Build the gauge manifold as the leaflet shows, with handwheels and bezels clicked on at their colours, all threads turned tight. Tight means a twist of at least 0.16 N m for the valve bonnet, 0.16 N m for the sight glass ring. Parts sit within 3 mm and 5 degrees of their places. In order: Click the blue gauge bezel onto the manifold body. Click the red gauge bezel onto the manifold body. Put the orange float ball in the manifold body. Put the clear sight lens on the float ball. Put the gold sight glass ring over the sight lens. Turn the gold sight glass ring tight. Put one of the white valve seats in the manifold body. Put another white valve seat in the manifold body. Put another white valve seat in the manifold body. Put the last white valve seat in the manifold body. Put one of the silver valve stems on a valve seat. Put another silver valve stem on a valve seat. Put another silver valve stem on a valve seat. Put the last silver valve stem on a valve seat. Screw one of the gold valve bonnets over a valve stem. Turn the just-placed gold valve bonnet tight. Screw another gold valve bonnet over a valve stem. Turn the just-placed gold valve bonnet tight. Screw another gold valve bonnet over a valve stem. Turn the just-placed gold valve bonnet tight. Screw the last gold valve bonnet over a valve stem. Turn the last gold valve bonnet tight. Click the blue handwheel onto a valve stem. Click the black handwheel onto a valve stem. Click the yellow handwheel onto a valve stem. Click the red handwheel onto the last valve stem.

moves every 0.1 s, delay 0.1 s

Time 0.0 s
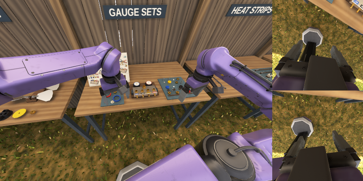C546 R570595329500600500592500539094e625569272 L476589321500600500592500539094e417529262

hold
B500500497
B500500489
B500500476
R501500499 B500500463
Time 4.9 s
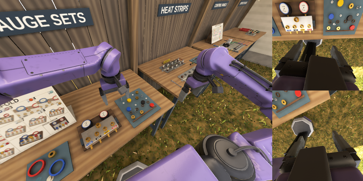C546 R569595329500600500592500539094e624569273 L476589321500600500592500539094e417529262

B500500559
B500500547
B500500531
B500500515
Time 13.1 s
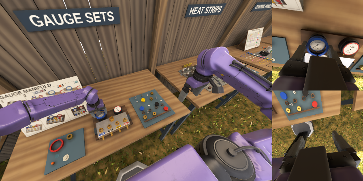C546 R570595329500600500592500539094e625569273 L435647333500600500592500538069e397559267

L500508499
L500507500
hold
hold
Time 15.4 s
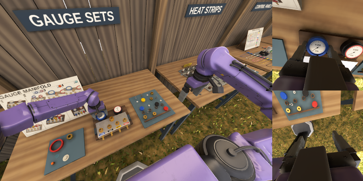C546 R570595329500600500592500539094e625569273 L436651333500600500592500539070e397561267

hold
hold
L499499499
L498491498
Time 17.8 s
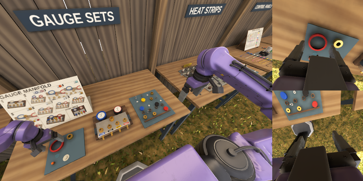C546 R570595329500600500592500539094e625569273 L377653287501600500586499552082e368562211

L500503500
L500502500
hold
hold
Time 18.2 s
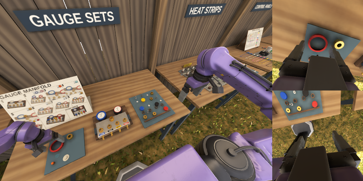C546 R570595329500600500592500539094e625569273 L377654287500600500586500552082e368562212

hold
L500505500
L501511500
L501515500
L500513500
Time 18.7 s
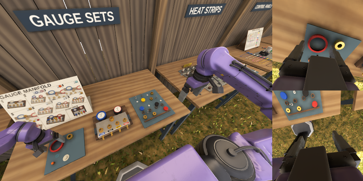C546 R570595329500600500592500539094e624569273 L377656287500600500586500552082e368563213

L500509500
L500505500
hold
hold
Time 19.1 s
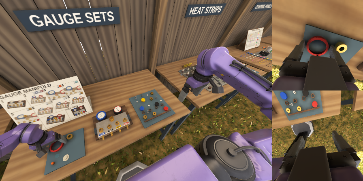C546 R570595329500600500592500539094e625569273 L378659287500600500586500552082e368563214

hold
L500500500500500500460
L500500500500500500460
L500500500500500500460
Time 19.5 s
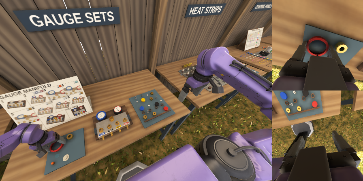C546 R570595329500600500592500539094e625569273 L378659287500600500586500552068e368563214

L500500500500500500490
L500493500500500500490
L501481501500500500490
L507467505
L517456512
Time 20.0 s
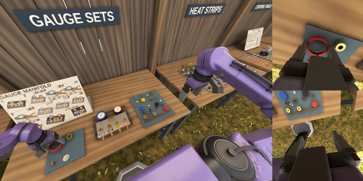C546 R570595329500600500592500539094e625569273 L378654288500600500586500552068e369562213

L531455520
L542461529
L550474535
L554484538
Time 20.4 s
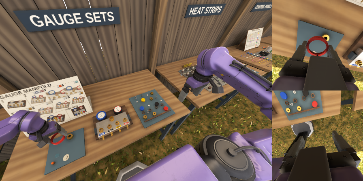C546 R570595329500600500592500539094e624569273 L391640296500600500586500552068e371555221

L556492539
L558497539e519495553
L558499540e522499554
L558500540
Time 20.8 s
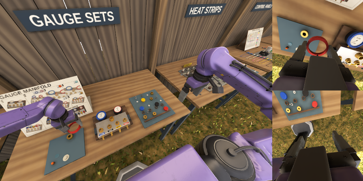C546 R570595329500600500592500539094e625569273 L411638310500600499586501552068e378551240

L558500540
L557501540
L557501540
L557501540
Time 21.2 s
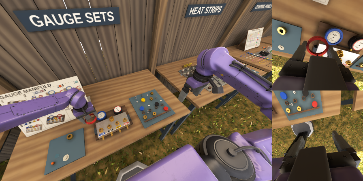C546 R570595329500600500592500539094e625569273 L431638323500600499586501552068e389552258

L558502539
L557503540
L555506539
L551509536
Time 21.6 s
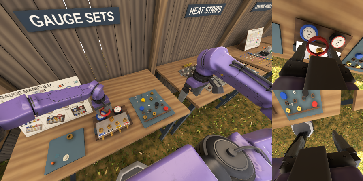C546 R570595329500600500592500539094e624569273 L451639337500600499586501552068e406556272

L542514530
L530518522
L517519513
L507515506
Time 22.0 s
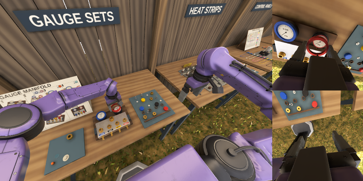C546 R570595329500600500592500539094e624569272 L463644345500600499586500552068e419563279

L501509502
L499505501
hold
hold
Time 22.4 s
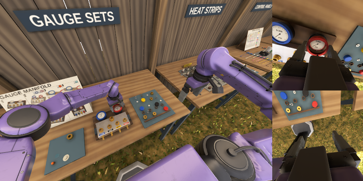C546 R570595329500600500592500539094e625569273 L464647346500600500586500552068e420565280

L500501500
hold
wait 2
L500502500
L499505500
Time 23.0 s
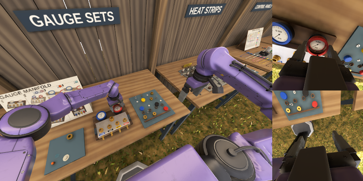C546 R570595329500600500592500539094e625569273 L464647346500600500586500552068e420565280

L499507500
L499507500
hold
L500502500
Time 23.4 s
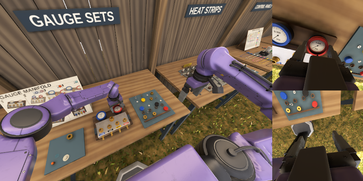C546 R570595329500600500592500539094e624569273 L464649346500600500586500552068e420566280

hold
hold
L500504500
L500509500
L500512500
